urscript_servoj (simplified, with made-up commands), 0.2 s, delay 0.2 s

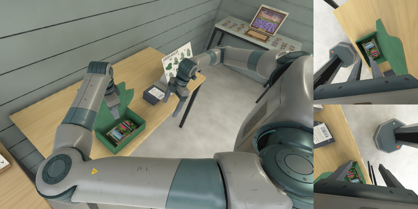R joints 57 42 -75 129 64 -88 23, 452 -135 228, 4 17 -99, -85 52 5, 104. L joints 71 32 -75 95 82 -89 -52, 618 122 285, -5 -17 -98, 92 -39 2, 30. Torso joints 934. Base. Camera 252 479 910, 29 -62 -73, -82 -55 14
right: servoj([0.9904, 0.7389, -1.3140, 2.2488, 1.1249, -1.5417, 0.4018])
right: rq_move(48)
left: servoj([1.2443, 0.5611, -1.3072, 1.6652, 1.4256, -1.5551, -0.9163])
left: rq_move(195)
set_torso([0.934])
set_base([0.000, 0.000, 0.0000])

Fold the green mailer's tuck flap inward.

right: servoj([0.9653, 0.8460, -1.1975, 1.9840, 1.3074, -1.1963, -0.1618])
right: rq_move(75)
left: servoj([1.2866, 0.4848, -1.1453, 1.3733, 1.6289, -1.5239, -1.0084])
left: rq_move(222)
set_base([0.000, 0.000, -0.0005])
